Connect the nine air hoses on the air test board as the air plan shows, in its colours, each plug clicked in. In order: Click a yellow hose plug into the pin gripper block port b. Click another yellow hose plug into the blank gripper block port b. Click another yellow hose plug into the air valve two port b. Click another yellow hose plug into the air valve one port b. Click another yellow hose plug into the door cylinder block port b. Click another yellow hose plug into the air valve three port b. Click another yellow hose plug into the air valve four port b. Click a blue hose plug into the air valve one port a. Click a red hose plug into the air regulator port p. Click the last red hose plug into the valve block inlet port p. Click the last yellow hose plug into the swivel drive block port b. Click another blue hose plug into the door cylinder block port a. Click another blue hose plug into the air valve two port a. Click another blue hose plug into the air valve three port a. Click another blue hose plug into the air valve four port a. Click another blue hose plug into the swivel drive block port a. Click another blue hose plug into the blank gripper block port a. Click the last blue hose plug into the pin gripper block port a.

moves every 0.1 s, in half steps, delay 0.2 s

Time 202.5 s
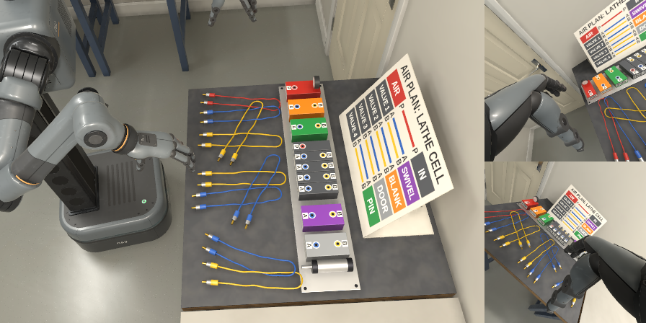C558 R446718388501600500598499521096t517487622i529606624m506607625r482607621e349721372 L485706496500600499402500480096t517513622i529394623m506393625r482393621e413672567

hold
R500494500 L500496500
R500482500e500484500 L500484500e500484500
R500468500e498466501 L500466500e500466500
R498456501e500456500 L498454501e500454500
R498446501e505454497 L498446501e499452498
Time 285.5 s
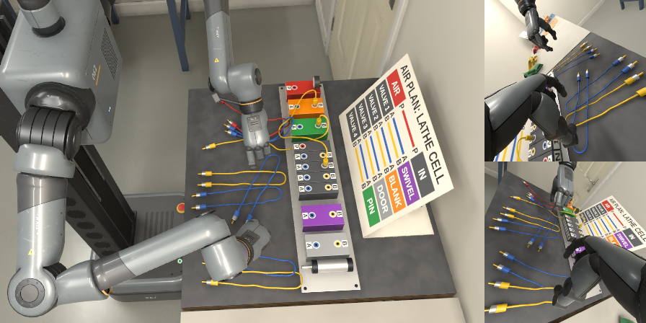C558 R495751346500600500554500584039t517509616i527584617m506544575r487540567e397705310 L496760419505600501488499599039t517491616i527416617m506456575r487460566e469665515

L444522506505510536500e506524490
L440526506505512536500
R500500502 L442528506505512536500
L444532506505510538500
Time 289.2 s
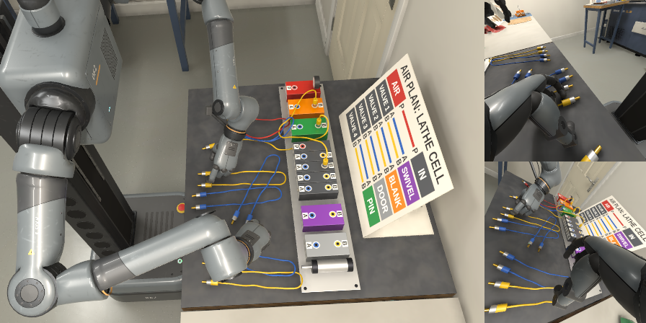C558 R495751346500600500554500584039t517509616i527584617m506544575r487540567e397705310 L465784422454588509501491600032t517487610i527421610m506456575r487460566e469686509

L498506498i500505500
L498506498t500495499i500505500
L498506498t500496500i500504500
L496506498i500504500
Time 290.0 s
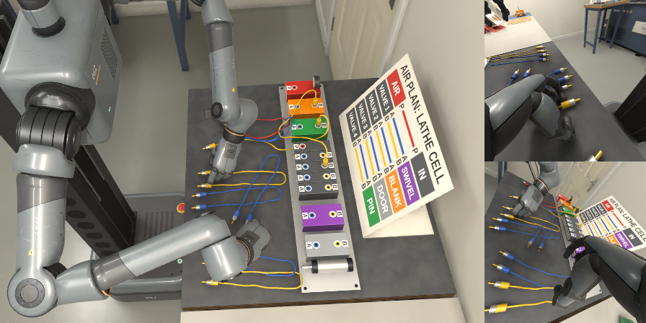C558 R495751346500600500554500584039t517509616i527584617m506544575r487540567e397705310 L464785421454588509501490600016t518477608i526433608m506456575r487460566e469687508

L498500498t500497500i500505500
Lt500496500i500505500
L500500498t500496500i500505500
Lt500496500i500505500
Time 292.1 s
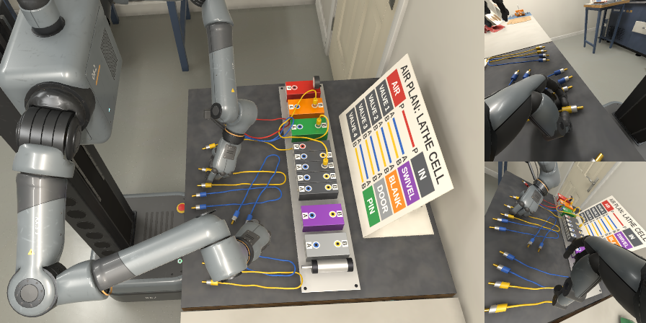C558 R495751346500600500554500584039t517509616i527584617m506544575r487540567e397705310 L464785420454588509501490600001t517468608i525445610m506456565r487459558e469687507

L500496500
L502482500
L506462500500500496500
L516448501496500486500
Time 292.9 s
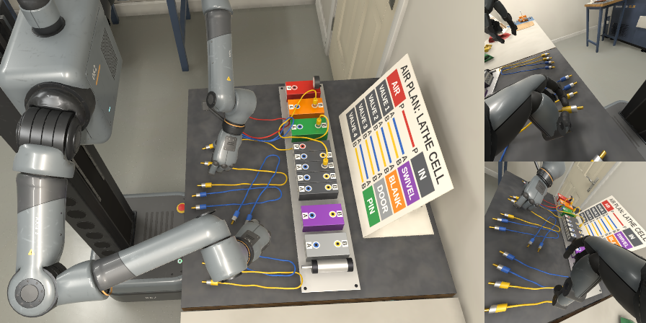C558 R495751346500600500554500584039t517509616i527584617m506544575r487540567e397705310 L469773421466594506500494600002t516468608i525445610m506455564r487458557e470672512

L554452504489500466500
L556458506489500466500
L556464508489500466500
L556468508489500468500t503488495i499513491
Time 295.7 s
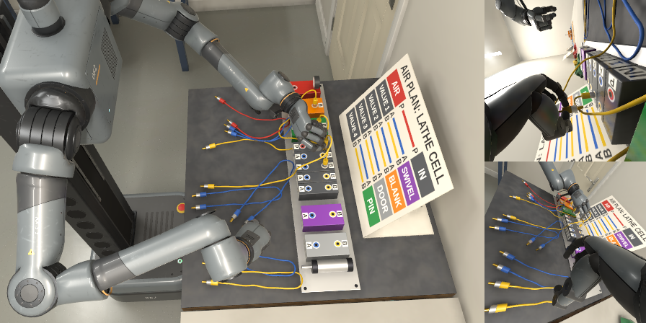C558 R495751346500600500554500584039t517509616i527584617m506544575r487540567e397705310 L550757425586541469520530593002t517469608i525446610m506455563r486457556e445720512

hold
hold
hold
hold
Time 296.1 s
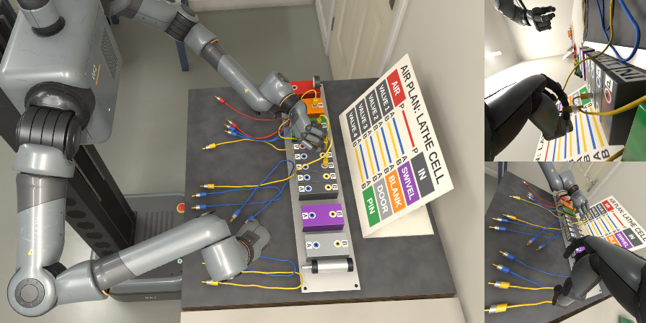C558 R495751346500600500554500584039t517509616i527584617m506544575r487540567e397705310 L550758425586541469519530593002t518469608i525445610m506455563r486457556e445720512

L500510502502500498500
L500518504504500496500
L500524502504500496500
L500524500504500496500
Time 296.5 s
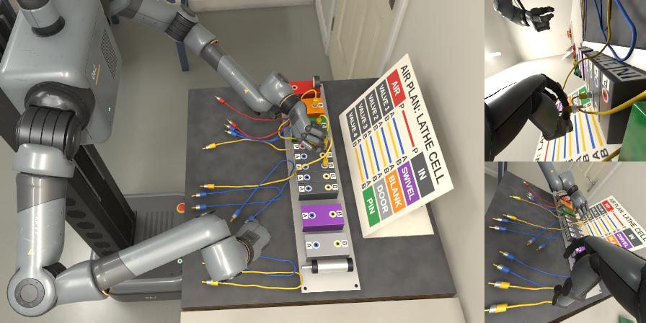C558 R495751346500600500554500584039t517509616i527584617m506544575r487540567e397705310 L550760425586540469520528594002t518469608i525445610m506455563r486457556e445721511

L500524500
L500520500
L500514500
L500510502
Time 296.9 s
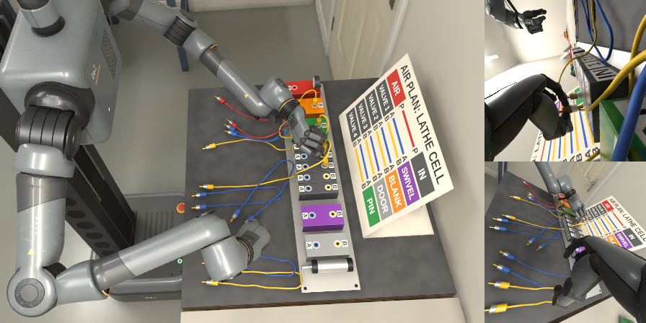C558 R495751346500600500554500584039t517509616i527584617m506544575r487540567e397705310 L550764425587539470521527594002t518469608i525445610m506455563r486457556e444723509

hold
L500506500t503486494i499514490m500500501
Lt504484493i499516488
Lt504482491i499518486
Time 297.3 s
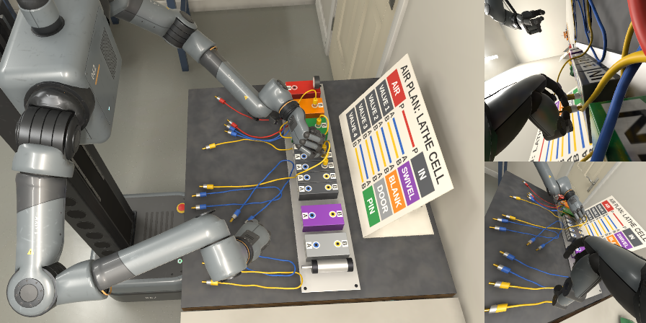C558 R495751346500600500554500584039t517509616i527584617m506544575r487540567e397705310 L550765425587539470521527594002t517469608i525446610m506455563r486457556e444723508

Lt505478489i499520483
L500510502498500500500t505476487i498522481
L502516504494500502500
L502524506492500504500
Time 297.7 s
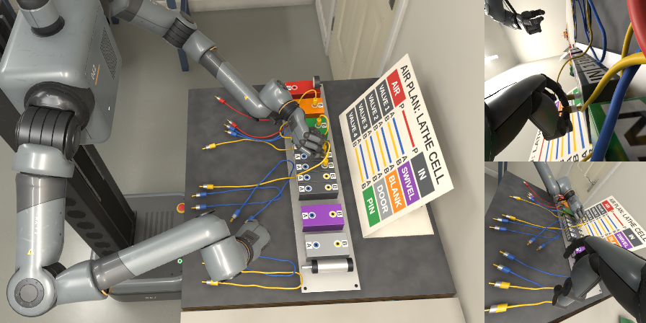C558 R495751346500600500554500584039t517509616i527584617m506544575r487540567e397705310 L550765425587539470521527594002t517469608i525446610m506455564r486457556e444723508

L504532510492498504500
L504538512
L504544514t506478487i498522483
L505546516
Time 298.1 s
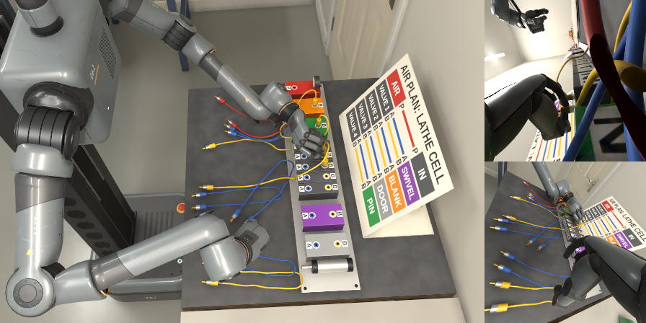C558 R494751346500600500554500584039t517509616i527584617m506544575r487540567e397705310 L550767425587537467521533592000t513467607i525445610m506455564r486457556e444724505

L505546516
L505540518502498504500
R506500504 L505532520
L502518514
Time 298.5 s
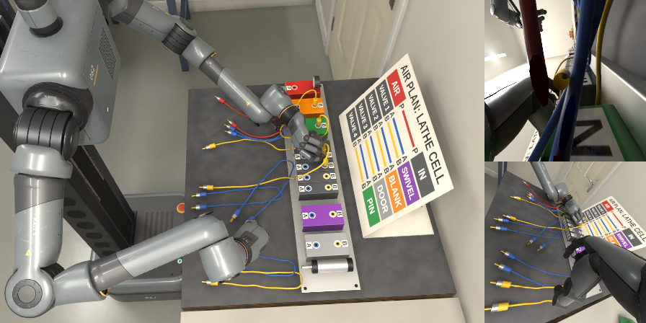C558 R494751345500600500555500584039t517509616i527584617m506544575r487540567e397705310 L550770425586537466521534592000t510464605i525444611m506455564r486457556e444725503

L500508508
L500502504
L498496502
L498496502
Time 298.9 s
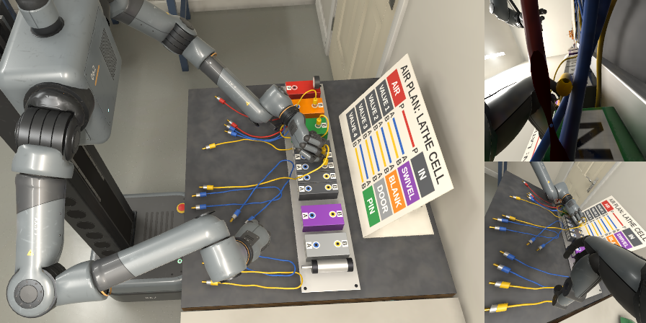C558 R495751346500600500554500584039t517509616i527584617m506544575r487540567e397705310 L550770425586539467520533592000t510464606i525444611m506455564r486457556e444725504

R498500500 L498500502
hold
hold
L500498502
L500494500
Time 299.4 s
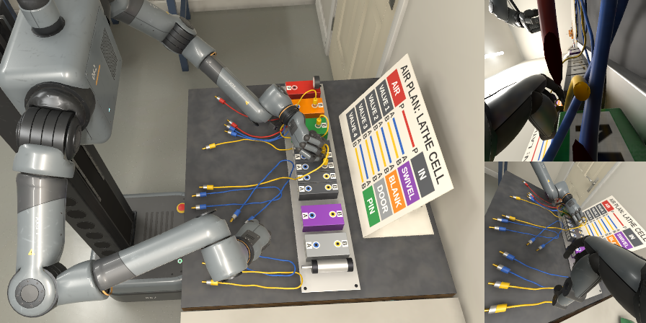C558 R495751346500600500554500584039t517509616i527584617m506544575r487540567e397705310 L550770425586539468519533592000t511464606i525444611m506455564r486457556e443725504

L500490500
L498486502
L498486502
L496492502
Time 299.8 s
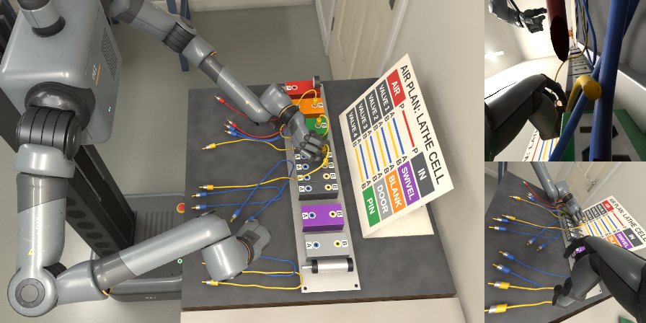C558 R495751346500600500554500584039t517509616i527584617m506544575r487540567e397705310 L550769425586539468519533592000t511464606i525445611m506455564r486457556e443724505

L492494498t509484491i499518486m500500499
L490498496t508488494i499514489m500499498r500500499
L486500494t507492496i499510492
L484500495i499510493
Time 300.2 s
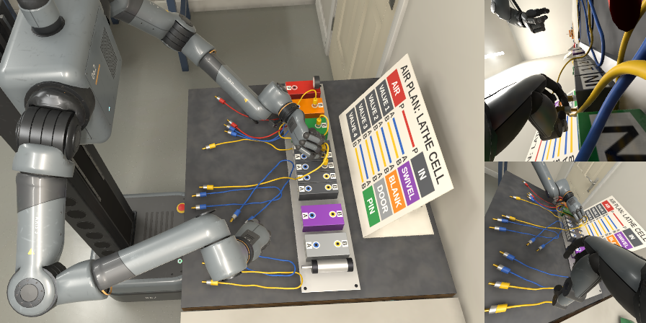C558 R495751346500600500554500584039t517509616i527584617m506544575r487540567e397705310 L549766425586539468519533592000t511465606i525446611m506455563r486457556e442725507

L484500495m500500501
L488500496
L494500498
hold
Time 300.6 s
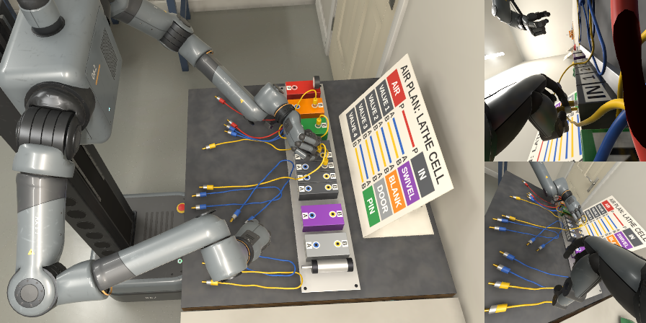C558 R495751346500600500554500584039t517509616i527584617m506544575r487540567e397705310 L545767423586539468519533592000t512466606i525446610m506454562r486457556e440726508

hold
L506500500
L512500502
L516500503
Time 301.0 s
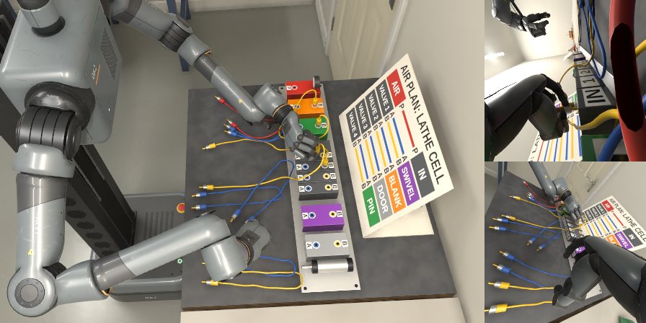C558 R495751346500600500554500584039t517509616i527584617m506544575r487540567e397705310 L545767423586539468520533592000t512466606i525446610m506454563r486457556e440726508

L518502503
L516500501
L512500502
L508500502
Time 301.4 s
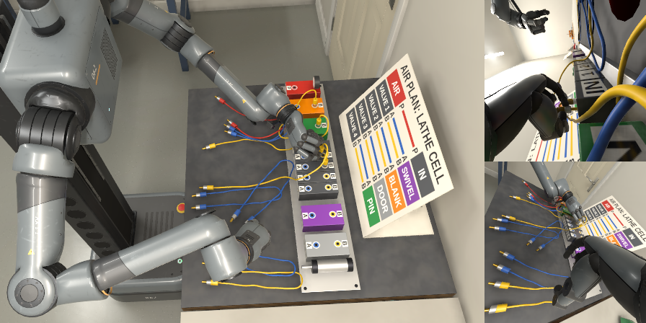C558 R495751346500600500554500584039t517509616i527584617m506544575r487540567e397705310 L549767424586539468520533592000t512466606i525446610m506454563r486457556e443725506

hold
L500502500t505490495i499509494m500501500r500500501
L500506500
L500508500
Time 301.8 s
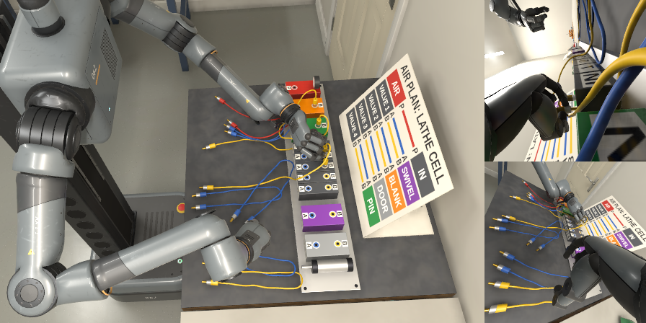C558 R495751346500600500554500584039t517509616i527584617m506544575r487540567e397705310 L550767424586539468520533592000t512466606i525446610m506454563r486457556e444724505

L500508500
L500508502
L500510502t506488494i499511493
Lt506486493i499513492
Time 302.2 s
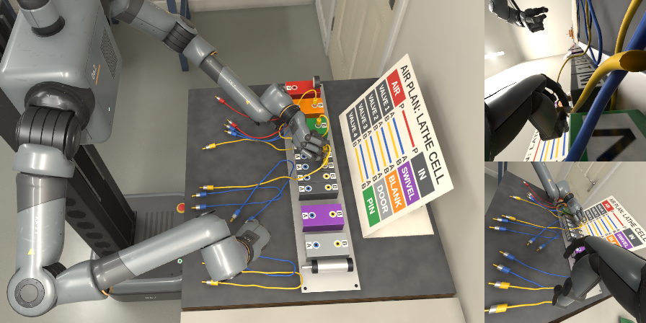C558 R495751346500600500554500584039t517509616i527584617m506544575r487540567e397705310 L550768424586539468520533592000t511466606i525446610m506455563r486457556e444724504

Lt509483493i499519487
Lt509481491i498521485
Lt510479489i498522482
Lt510477488i498524481
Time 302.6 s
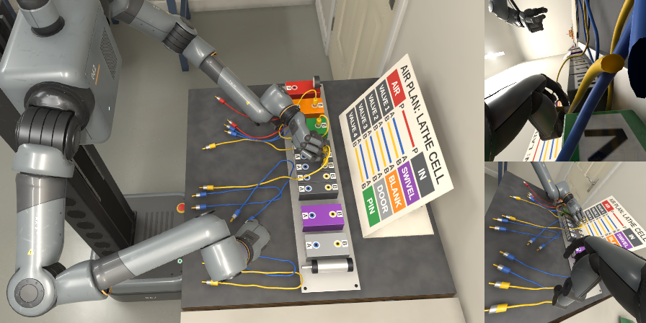C558 R495751346500600500554500584039t517509616i527584617m506544575r487540567e397705310 L550768424586539468520533592000t510465606i525446610m506455563r486457556e444725504

hold
hold
hold
Lt511477486i498524479
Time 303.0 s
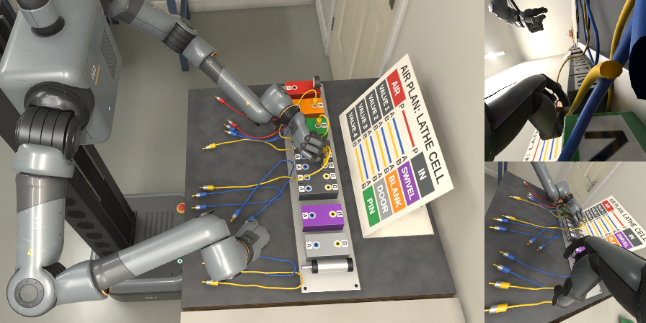C558 R495751346500600500554500584039t517509616i527584617m506544575r487540567e397705310 L550768424586539468520533592000t510465607i524446611m506455563r486457556e444725504

L502506504
L500510504
L500514504
L500518506
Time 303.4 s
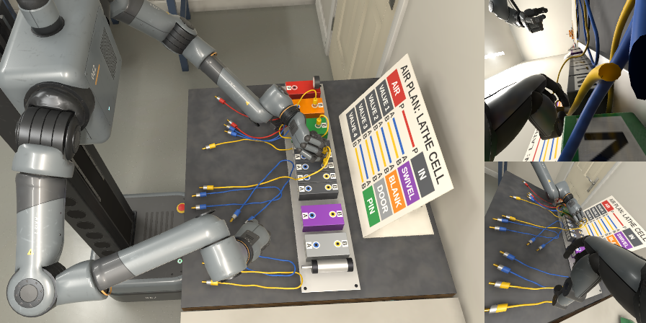C558 R495751346500600500554500584039t517509616i527584617m506544575r487540567e397705310 L550769424586539467520533592000t510465607i524446611m506455563r486457556e444725504

R502500500 L500518508
L502518508
hold
L502512508
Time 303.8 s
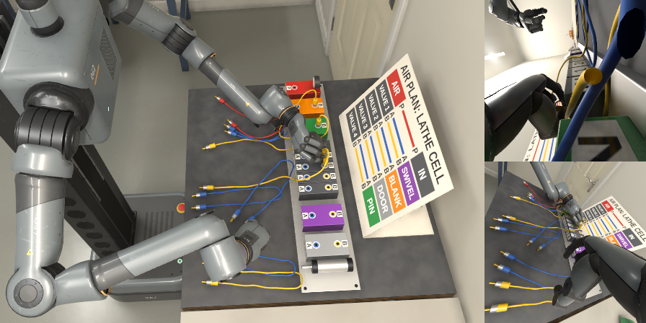C558 R495751345500600500554500584039t517509616i527584617m506544575r487540567e397705310 L550769423586538467520533592000t508463606i524447611m506455563r486457556e444725503

L504510508
hold
hold
L502502502500500500500
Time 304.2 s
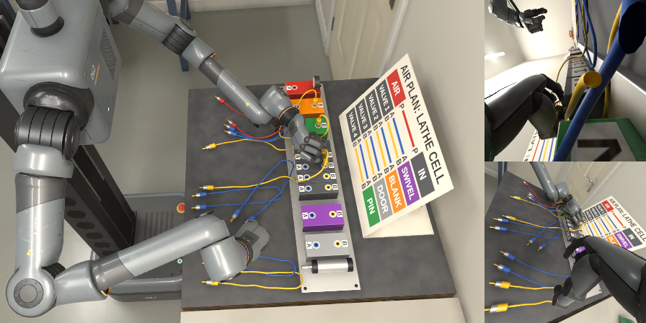C558 R495751345500600500554500584039t517509616i527584617m506544575r487540567e397705310 L550769423586539467520533592000t508463606i524447611m506455563r486457556e444725503

hold
hold
L502504504
L500500500500500500500
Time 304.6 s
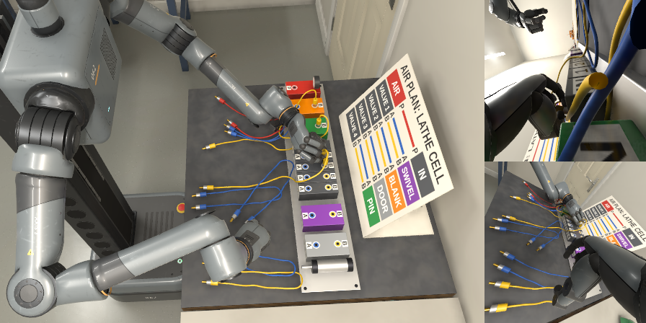C558 R495751346500600500554500584039t517509616i527584617m506544575r487540567e397705310 L550769423586538467520534592000t508463606i524447611m506455563r486457556e444725503

hold
hold
hold
hold
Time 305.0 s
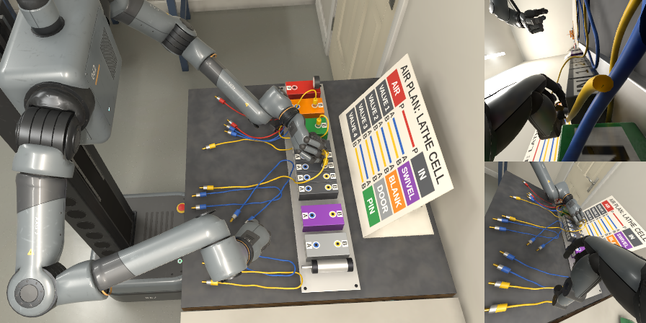C558 R495751346500600500554500584039t517509616i527584617m506544575r487540567e397705310 L550769423586538467520534592000t508463606i524448610m506455563r486457556e444725503

L500500500
hold
hold
hold
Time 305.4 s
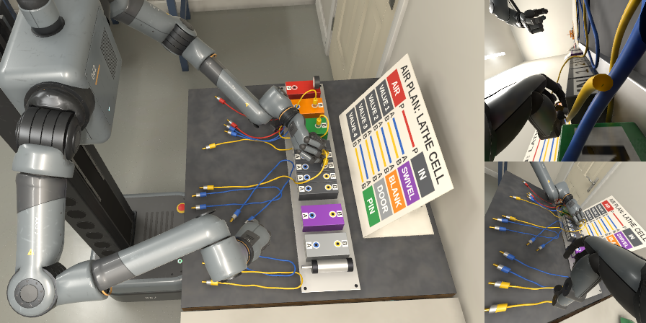C558 R495751346500600500554500584039t517509616i527584617m506544575r487540567e397705310 L550769422586538467520534592000t508463606i524448610m506455563r486457556e444725503

Lt512479488i498522481m500500501
Lt511488494i499512489m500501504r500501503
Lt507501499i500495497m500502507r500503506
Lt508511503i501484499m500500506r500501507
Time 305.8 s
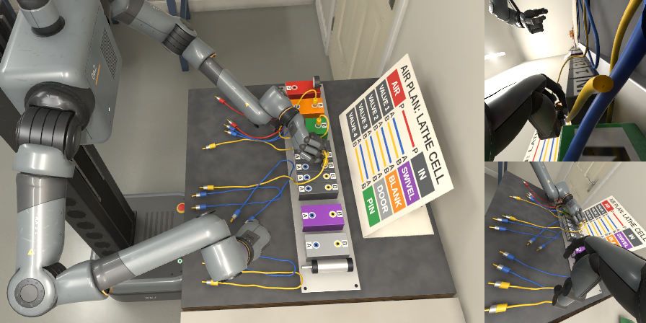C558 R495751346500600500554500584039t517509616i527584617m506544575r487540567e397705310 L550769423586539467520534592000t506462606i524449610m506455563r486457557e444725503

Lt507513503i501484499m500500506r500502507
Lt506513503i501486500m500499506r500501505
Lt507509500i500496500
Lt507506500r500500501
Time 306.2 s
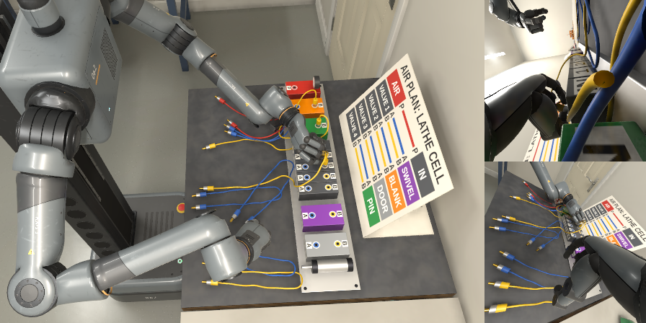C558 R495751346500600500554500584039t517509616i527584617m506544575r487540567e397705310 L550769422586538467520534592011t514472608i526434609m506456571r487460565e444725503

Li500503501
Lt503501500
L500502504t501500500i500501500
L502508510502500500500t500499500
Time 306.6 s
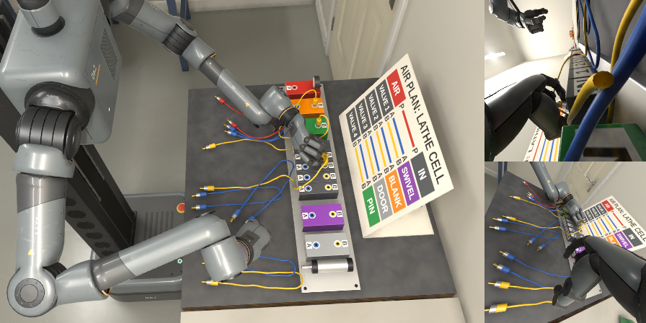C558 R495751346500600500554500584039t517509616i527584617m506544575r487540567e397705310 L550769422586538467520534592018t520478608i526432609m506456575r487460567e444725503

L504512514504500500500t499500500
L504508512504500502500t498500500
L504500508504500502500
L504496508506500502500
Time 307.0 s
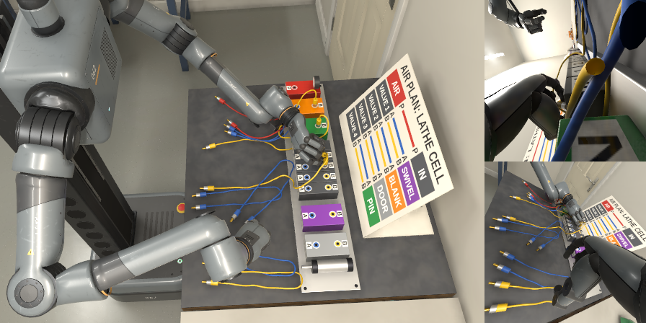C558 R495751345500600500554500584039t517509616i527584617m506544575r487540567e397705310 L550770424586539467521532593014t519475607i526433609m506456575r487460567e444724504

L504492508506500502500t499502501
L502490504506502502500
L502490500t499500501
L502494502504502500500t499499500
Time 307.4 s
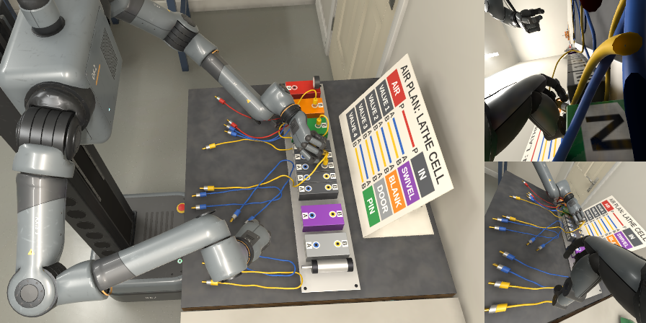C558 R495751346500600500554500584039t517509616i527584617m506544575r487540567e397705310 L551769425586542469520528594015t518476607i526433609m506456575r487460567e446722506

L500496500
hold
hold
L498496496t500499500i500501500
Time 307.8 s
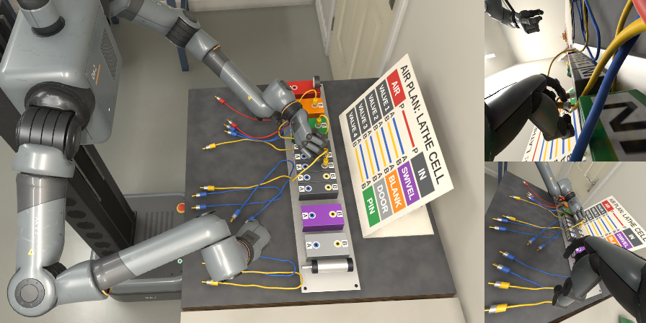C558 R495751346500600500554500584039t517509616i527584617m506544575r487540567e397705310 L551768425585543469521526594014t517475608i526433609m506456575r487460567e447721507

L498492492498500500500t500495500i499505500
L498494494
Li499505500
Lt500498500i499505500
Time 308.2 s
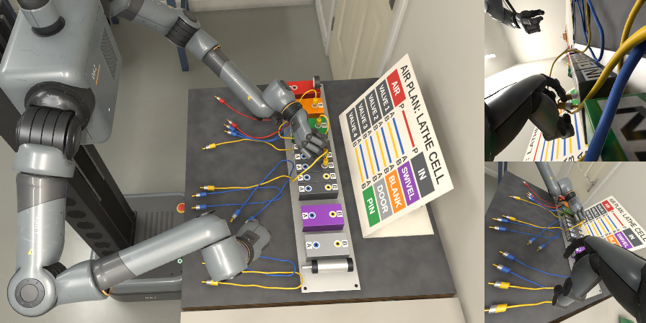C558 R495751346500600500554500584039t517509616i527584617m506544575r487540567e397705310 L551766424585542469521527594011t517473608i526436609m506456575r487460567e446721507

Li499505500
Lt500498500i499505500
Lt500497500i499505500
Lt501498498i500503498
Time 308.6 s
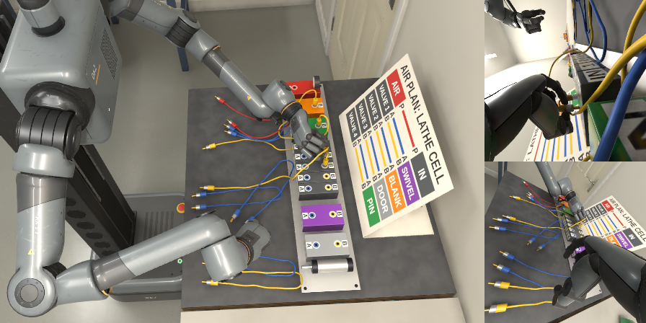C558 R495751346500600500554500584039t517509616i527584617m506544575r487540567e397705310 L551766424585542469521527594005t517470608i525442609m506456575r487460567e446721507

Lt502489494i499510493m500500497r500500498
Lt503481489i499517487r500500497
Lt504479489i499518487m500500497
Lt504479490i498520487m500500497r500500497
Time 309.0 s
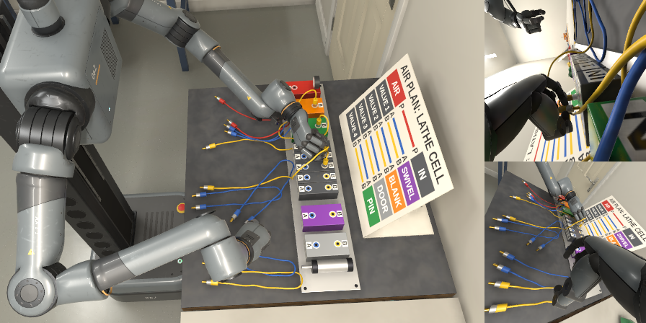C558 R495751346500600500554500584039t517509616i527584617m506544575r487540567e397705310 L551766424585542469521527594001t517468606i525444608m506456573r487460566e446721507

Lm500500497r500500497
Li499520486m500500497
Lt506479489m500500497r500500497
hold
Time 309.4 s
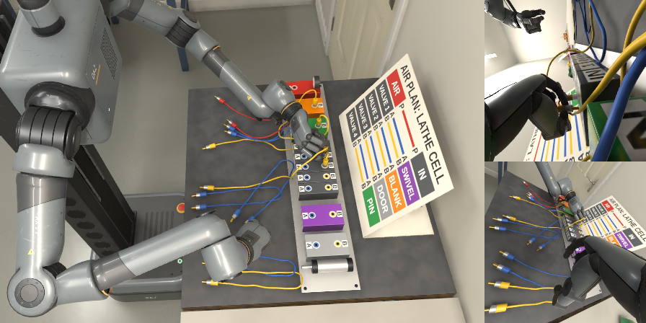C558 R495751346500600500554500584039t517509616i527584617m506544575r487540567e397705310 L551766424585542469521527594000t515466606i525445609m506456570r487460562e446721507

Lm500500497r500499497
hold
Lm500500497r500499498
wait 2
L498486500i499520485m500499499r500499499
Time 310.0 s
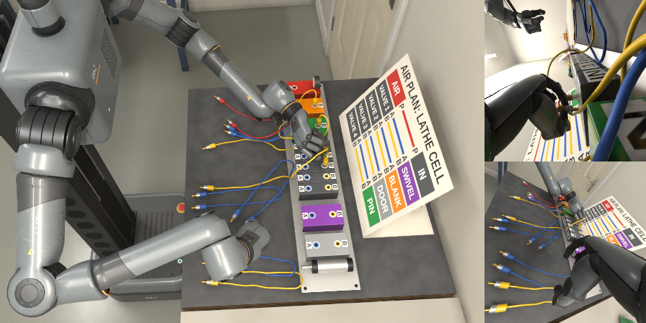C558 R495751346500600500554500584039t517509616i527584617m506544575r487540567e397705310 L551766424585542469521527594000t515466606i525445609m506456564r487459557e446721507

L494470500
L482452501
L470444499500500502500
L458450499502498514500
